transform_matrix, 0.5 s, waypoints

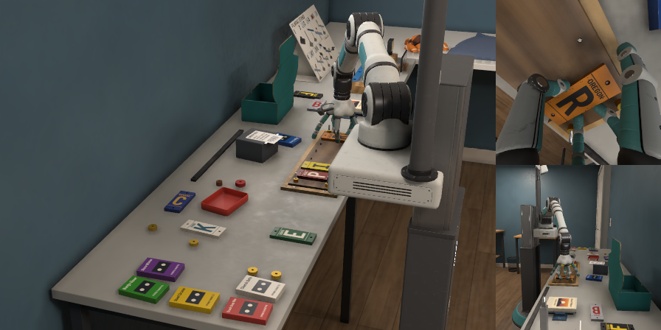R 319 -619 32, 0 0 -100, 1 -100 0, 52, tips 0 -35 146, 90 -30 145, 20 28 146, -20 27 146, -96 -31 143. Base. Camera -226 1868 1078, 31 -85 -42, -94 -34 -1
matrix: 1.000 0.007 0.001 0.319 0.007 -1.000 0.001 -0.619 0.001 -0.001 -1.000 0.032; gripper: 0.052; thumb: 0.000 -0.035 0.146; index: 0.090 -0.030 0.145; middle: 0.020 0.028 0.146; ring: -0.020 0.027 0.146; little: -0.096 -0.031 0.143
base: 0.000 0.000 0.000

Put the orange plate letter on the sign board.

matrix: 1.000 0.009 0.000 0.318 0.009 -1.000 0.000 -0.618 0.000 0.000 -1.000 0.032; gripper: 0.056; thumb: 0.000 -0.037 0.147; middle: 0.021 0.028 0.146; ring: -0.021 0.029 0.146; little: -0.097 -0.031 0.143
